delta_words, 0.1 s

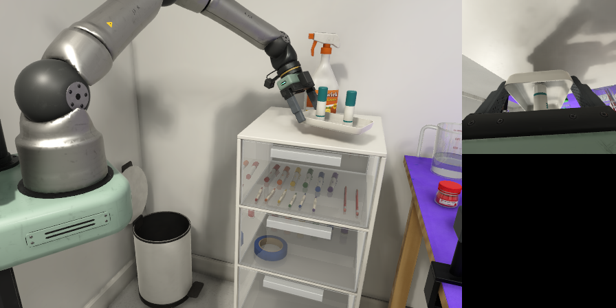R 229 237 962, 43 82 -38, 66 0 75, 99. Base. Camera 1172, 0 35 94, 100 -1 0

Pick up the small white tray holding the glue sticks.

R left 6 away 4 tipaway 0 close 11 B500500500
